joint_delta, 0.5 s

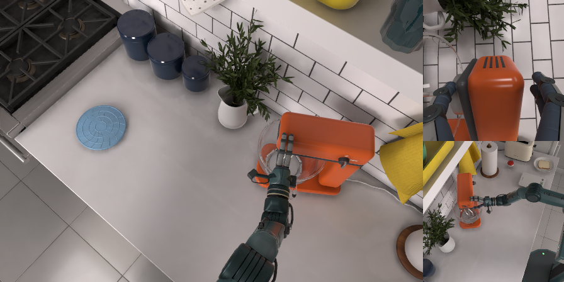R joints 48 -50 80 64 -30 -59 17, 754 21 296, 88 47 0, 0 0 100, 98, tips 0 -56 122, 10 56 123, -10 56 123. Torso joints 950. Camera 312 -68 1215, 32 26 -91, 63 -78 0

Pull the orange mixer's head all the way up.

R466531517458500524511488t500499500i500487499m500487499
